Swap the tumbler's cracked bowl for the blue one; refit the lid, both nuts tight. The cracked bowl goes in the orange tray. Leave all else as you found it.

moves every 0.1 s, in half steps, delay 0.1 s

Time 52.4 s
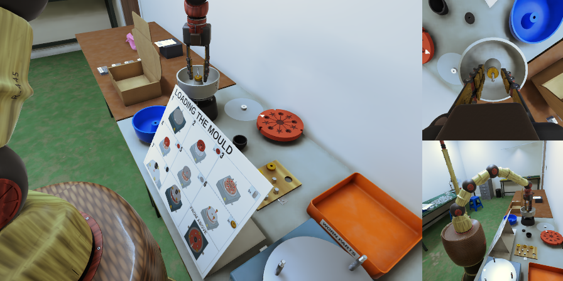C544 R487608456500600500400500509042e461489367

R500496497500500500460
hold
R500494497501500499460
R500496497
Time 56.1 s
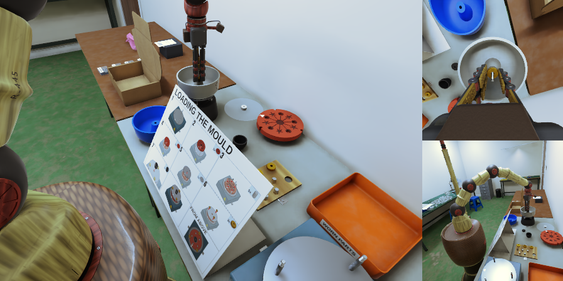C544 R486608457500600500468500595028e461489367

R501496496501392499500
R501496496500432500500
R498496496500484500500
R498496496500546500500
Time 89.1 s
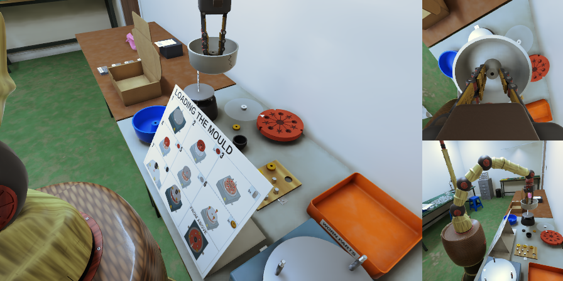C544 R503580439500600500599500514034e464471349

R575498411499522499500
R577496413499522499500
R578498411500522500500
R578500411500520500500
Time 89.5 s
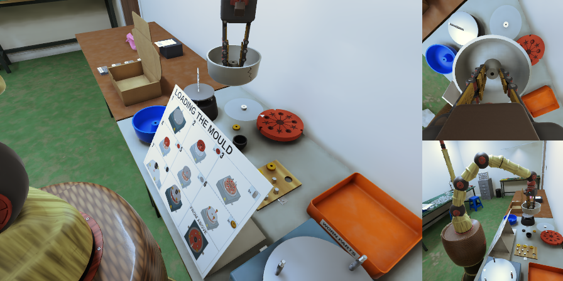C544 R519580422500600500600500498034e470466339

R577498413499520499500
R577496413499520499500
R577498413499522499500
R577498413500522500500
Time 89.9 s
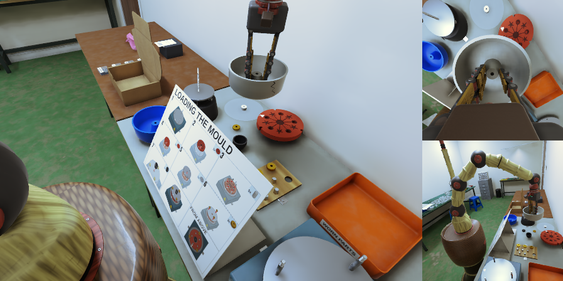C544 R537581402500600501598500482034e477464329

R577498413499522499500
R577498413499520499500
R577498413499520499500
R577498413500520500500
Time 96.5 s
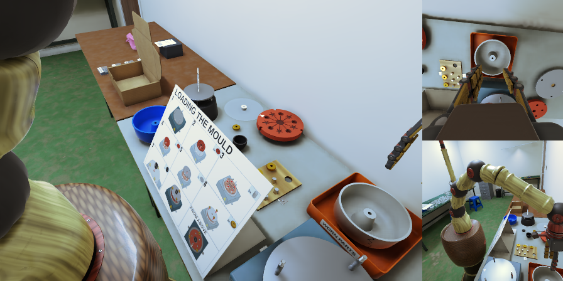C544 R605590329501600500564500423053e512478302

R435426538499492501500
R415456549499490501500
R401482559501490501500
R400492560501490501500
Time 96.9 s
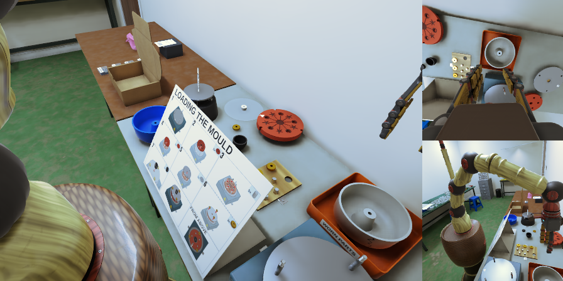C544 R594575336501600500569499427053e500467303

R401496559501490501500
R401496559499490501500
R398496559499492501500
R398498559500492503500
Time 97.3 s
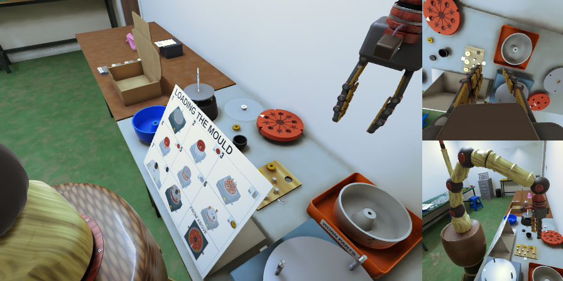C544 R571574350501600499574499433053e484459307

R399496557501490501500
R401496559501490501500
R401498559501490501500
R401498559501490501500
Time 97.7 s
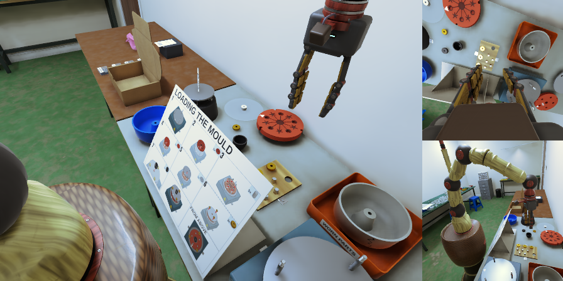C544 R550574362501600500579499438053e473455309

R401498556501490501500
R401496556501490501500
R402496557500490503500
R402496557500490503500
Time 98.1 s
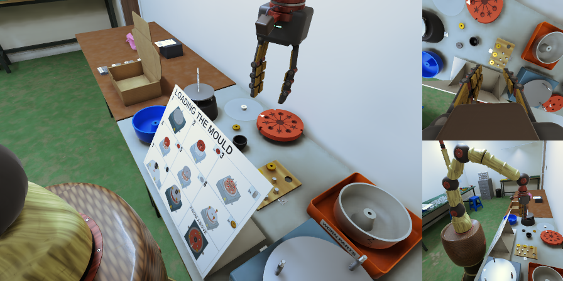C544 R532574373501600500582499443053e465453310

R402498557501490501500
R402498557501490501500
R402496557501492501500
R402496557501492501500
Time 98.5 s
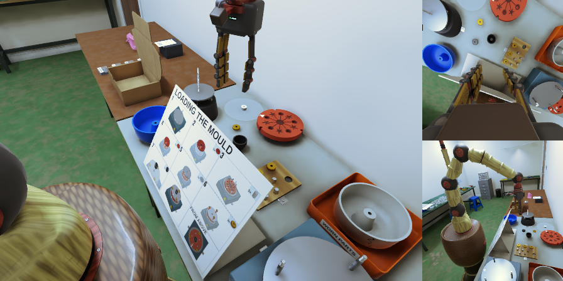C544 R509574386501600499587499450053e456451313

R402496557503490503500
R402496557502490504500
R402496557500490503500
R402498557501490501500
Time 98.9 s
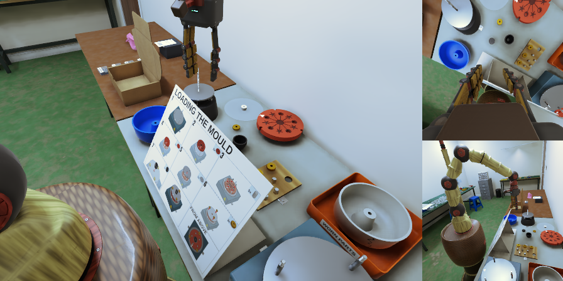C544 R489574398501600499590499456053e450452317

R404498558501490501500
R402496557501490501500
R402496557501490501500
R402500557503490503500
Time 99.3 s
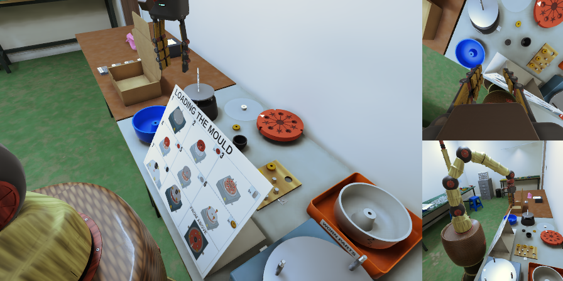C544 R471575409501600499592499461053e446453322

R406514555503490503500
R416534551500490503500
R439566537500490503500
R463592523501492501500
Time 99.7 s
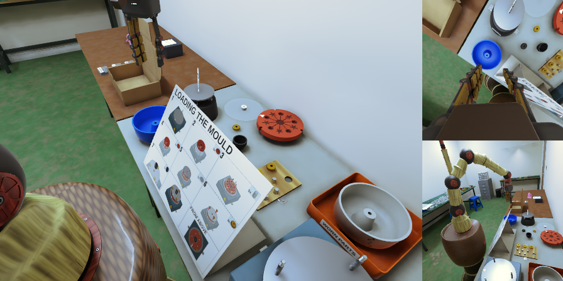C544 R449579422501600499595499469053e440458334

R483610506501492501500
R497610500501490501500
R503614497501490501500
R503612497503490500500
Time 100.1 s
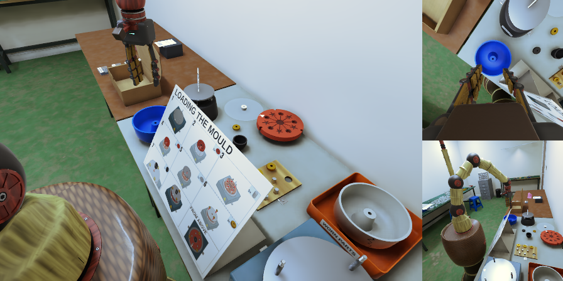C544 R446602424500600499597499476053e440467345

R503604497503492500500
R503592497503494500500
R503570497
R501550496501498501500
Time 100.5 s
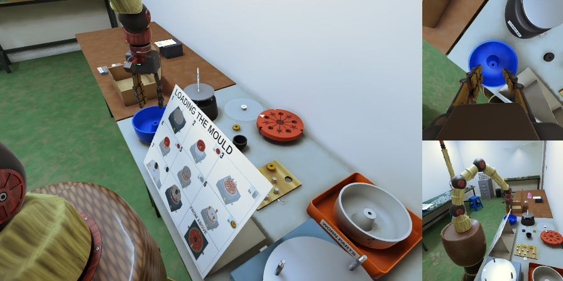C544 R446623424500600499598500481053e441477354

R501522499
hold
hold
R500496497
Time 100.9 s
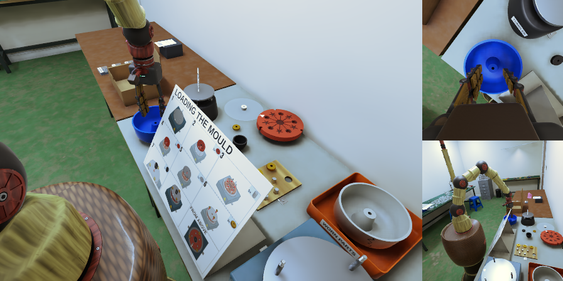C544 R446628424500600500598500481053e441479356

hold
hold
R501496496
R503496494
hold
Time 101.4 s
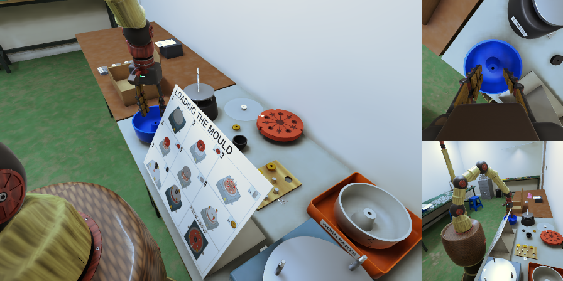C544 R447628424500600500598500481053e441479355

hold
hold
R500514497
R500532494
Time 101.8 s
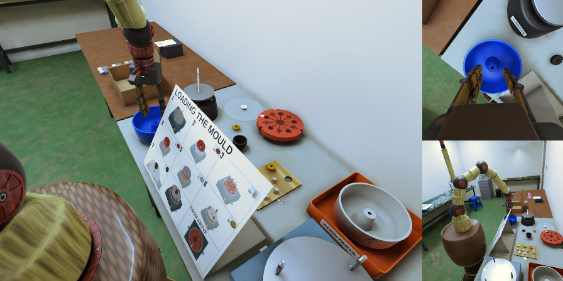C544 R447628424500600500598500481053e441479355

R498548493
R498548496
R498540496
R500526494
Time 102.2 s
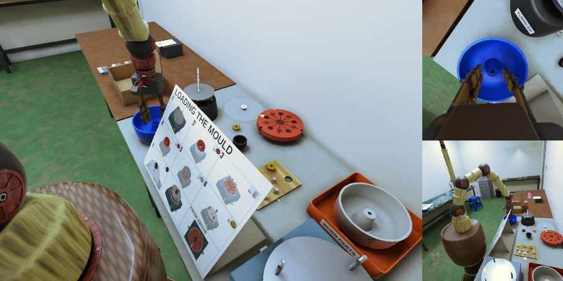C544 R446638423500600499598500481053e442484360

R500512497
hold
hold
R500496497501500499460
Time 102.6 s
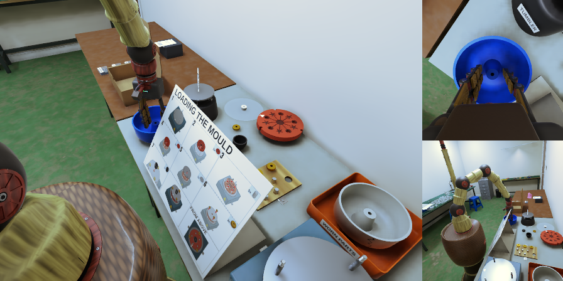C544 R446641423500600500598500481053e442487361

R500496497500500500460
R500496497500500500460
hold
hold
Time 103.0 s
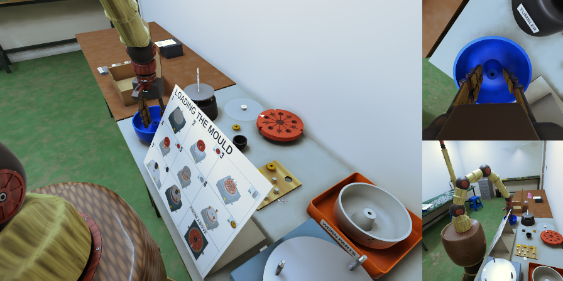C544 R446641423500600500598500481053e442487361

hold
R500496497500500500460
R500496497500500500461
hold
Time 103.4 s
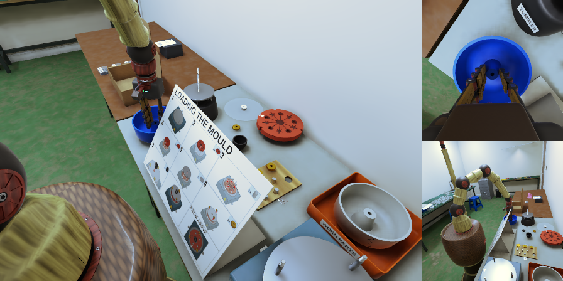C544 R446641423500600500598500481035e442487361

hold
hold
hold
hold
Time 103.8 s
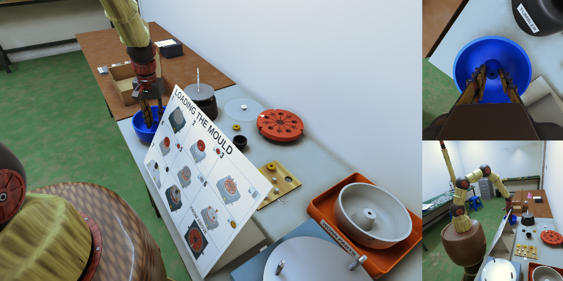C544 R446641423500600500598500481034e442487361

hold
R500476497
R500452497500498500500
R500424500501492501500
R500406497500484500500
R500394497500474500500
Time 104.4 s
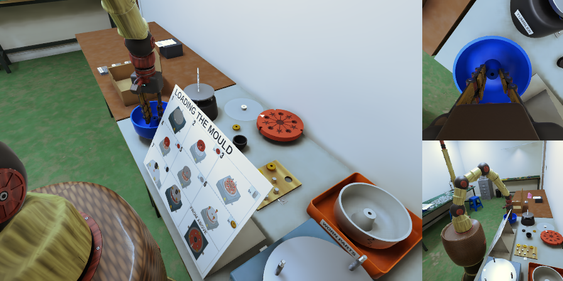C544 R446634423500600500599500484034e441481358

R499390499500466500500
R499392499500464500500
R501390501500464500500
R507390504499462499500
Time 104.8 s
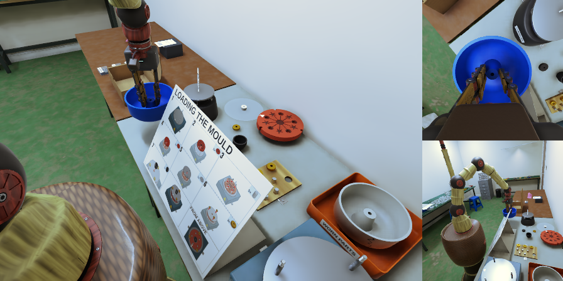C544 R446612423500600501600500505034e440470347

R516394512499462499500
R534406525500464500500
R550420540499464501500
R568444553499464501500
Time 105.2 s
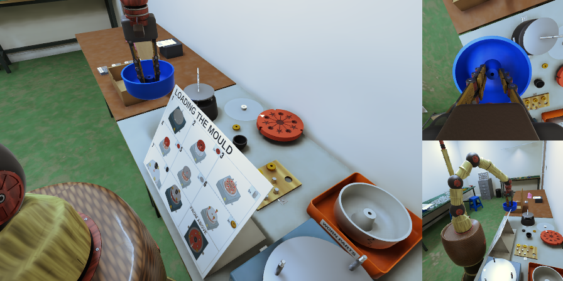C544 R451590427500600500594500534034e442462340

R577466561500464500500
R580484564501464499500
R580488564503464497500
R579490561501464499500
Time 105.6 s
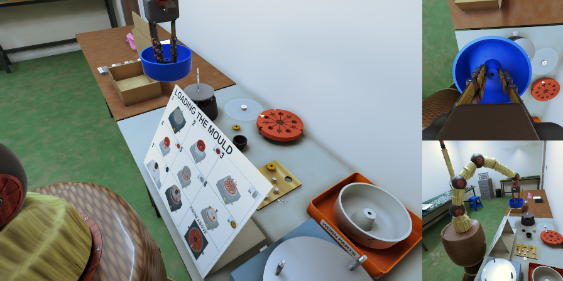C544 R465584438499600499584501555034e447466347

R579490561503464500500
R575494557503470500500
R565498548503478500500
R541506532
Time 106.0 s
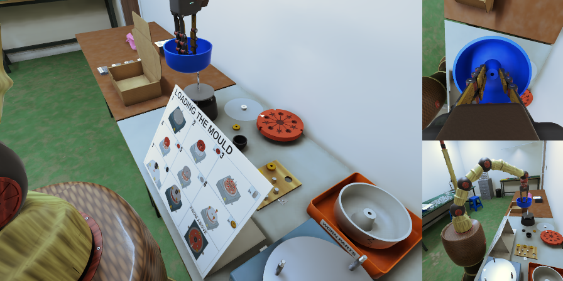C544 R481583452499600499568501573034e456476357

R520516513503496497500
R506512503
Re505510518
hold
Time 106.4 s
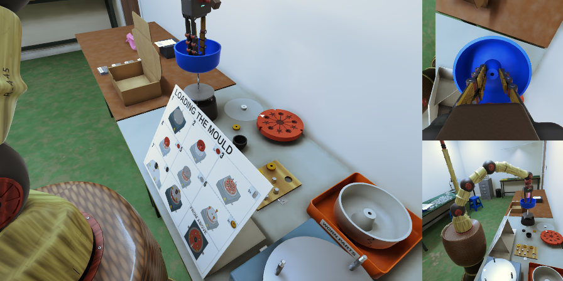C544 R487587457500600500564500577034e459481361

hold
R500504497
R500510497
R498514496
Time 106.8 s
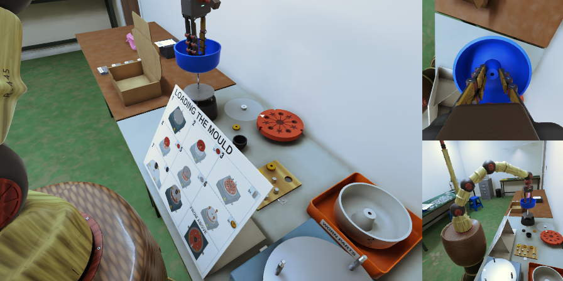C544 R487587457500600500564500577034e459480361

R498510496
hold
hold
hold
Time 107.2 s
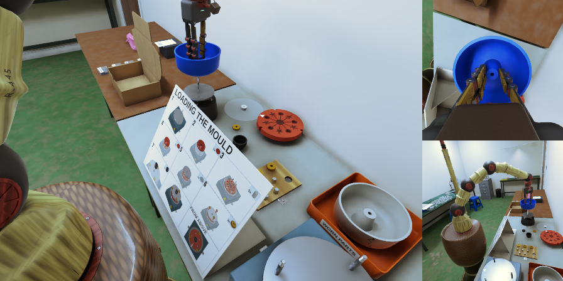C544 R487590457500600500564500577034e459481362

hold
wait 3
R500514494
R500536494
R500560494
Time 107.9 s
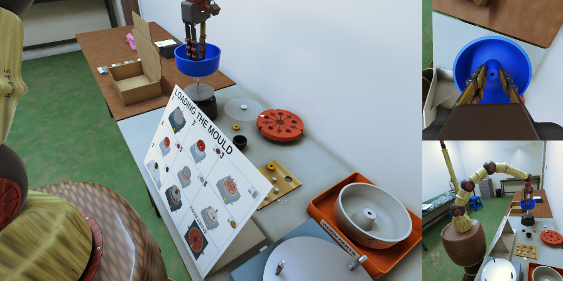C544 R487592456500600500564500577034e459482362

R500566497
R500566497
R500560497
R498546496
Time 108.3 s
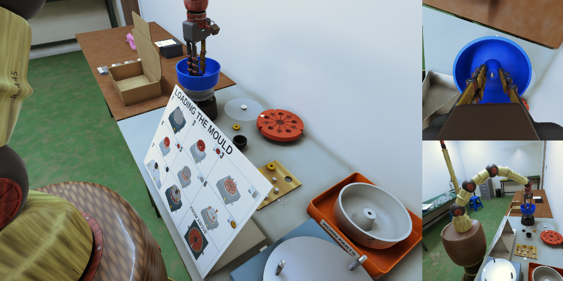C544 R487606457500600500564500577034e460487366

R498530496
R498518496
R501512496
hold
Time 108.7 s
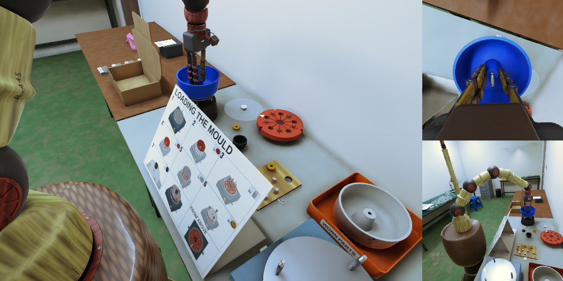C544 R487613457500600500564500577034e461491368

hold
R500498497
R500496497500500500520
hold
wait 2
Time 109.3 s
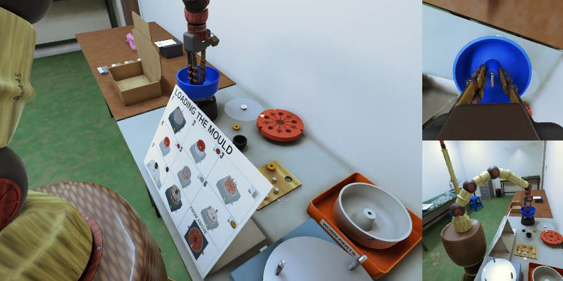C544 R487614457500600500564500577034e461492368

hold
hold
hold
hold
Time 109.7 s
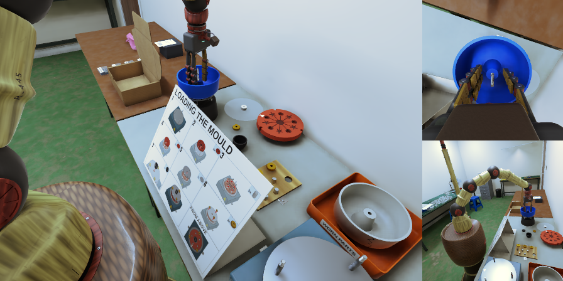C544 R487614457500600500564500577054e461492368

R500492497
R500474497
R500450497500498500500
R500426497500492500500
R501416493500484500500
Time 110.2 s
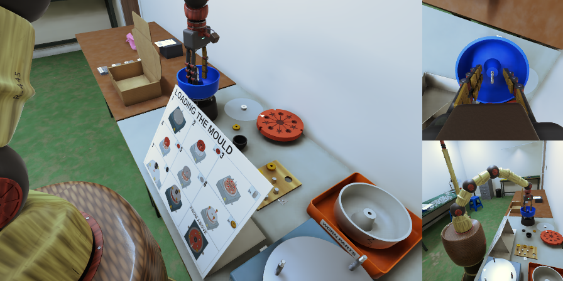C544 R487609457500600500563500577054e460489367

R511416488500474500500
R527426479500466500490
R552456461499464501500
R575486444499464501500
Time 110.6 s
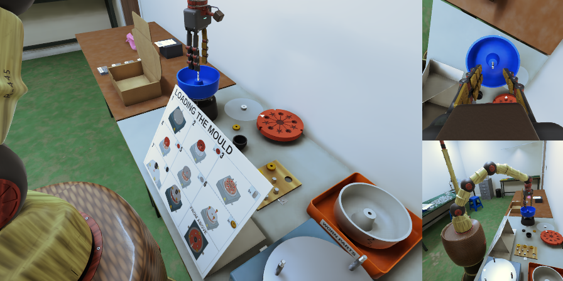C544 R489593455500600500549499587054e460482362

R587504434499464501500
R590506433500464500500
R587510434501464499500
R585516434501464499500
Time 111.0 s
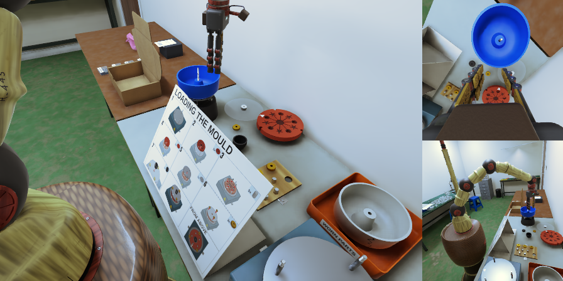C544 R508593441499600500522500598044e470478353

R576536440499464499500
R564560450499464499500
R542586468499464499500
R523600480501464499500
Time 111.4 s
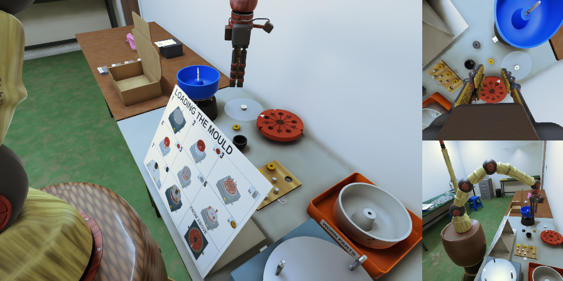C544 R522601431499600500499500600044e476480351

R508606491501464499500
R500604494501466499500
R497596497501470499500
R497586497501476499500
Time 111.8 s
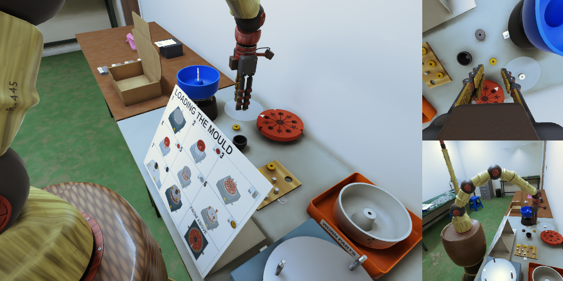C544 R526625429500600500471500596044e482493358

R499564499501486499500
R499542499
R499518499
hold
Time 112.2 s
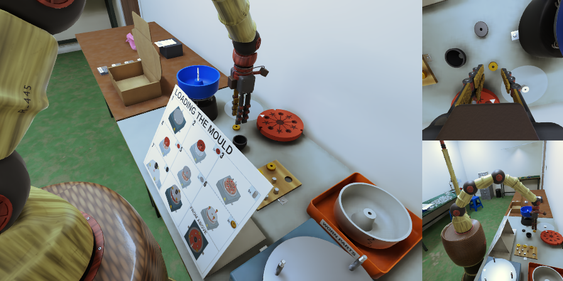C544 R525637429500600500463500593044e484499360

hold
R498496496500500500500
R500500497
R499512499
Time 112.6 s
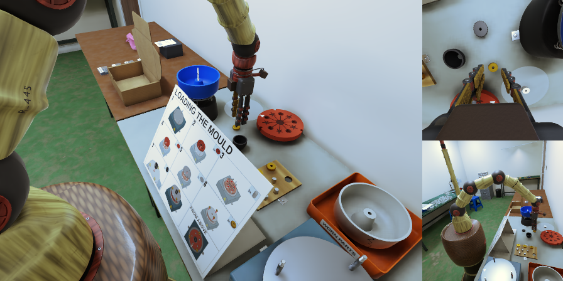C544 R525638429500600500463500593044e484500361

R499524499
R497536497
R500538497
R500530497
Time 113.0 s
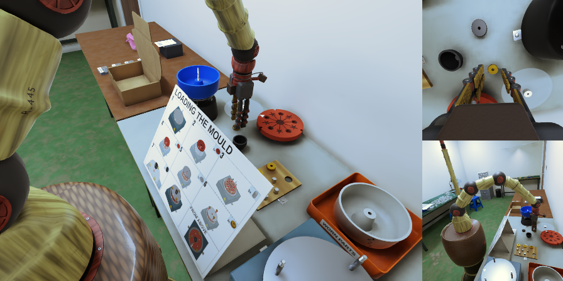C544 R525644429500600500463500593044e485505363

R500520497
R500508497
hold
hold
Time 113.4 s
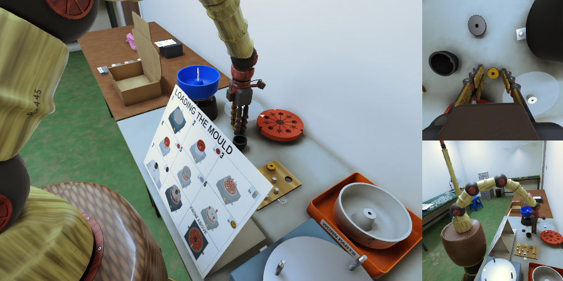C544 R525649429500600500463500593044e486507363

R500496497500500500460
R500496497500500500460
R499496499500500500460
hold
R500496497500500500460
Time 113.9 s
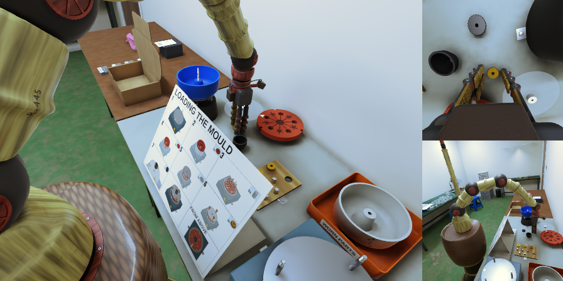C544 R525649429500600500463500593039e485507364

R500496497500500500464
hold
hold
hold
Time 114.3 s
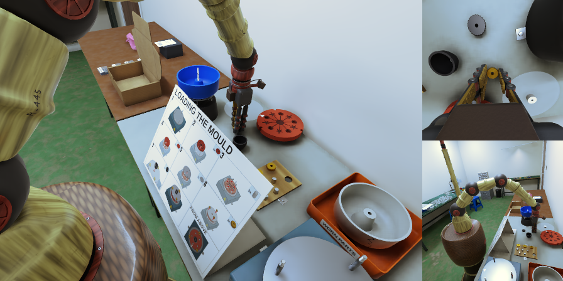C544 R525649429500600500463500593028e485507364

hold
hold
hold
R500474497
R500448497501498501500
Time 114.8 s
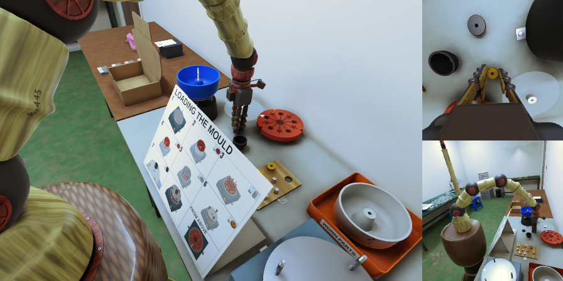C544 R525648429500600499463501593028e485506363

R501418499503492500500
R498404496500486500500
R500390497500480500500
R500386497499476501500
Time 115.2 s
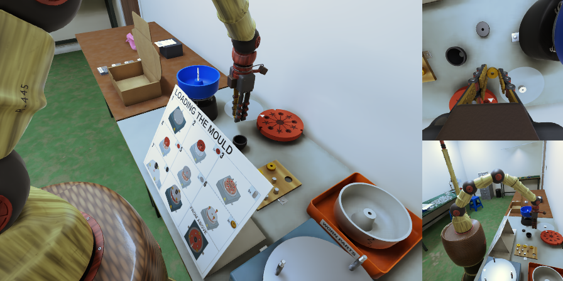C544 R525632429500600501457500590028e483497359

R500386497499474501500
R500386500499474501500
R492386506499474501500
R478392512499474501500
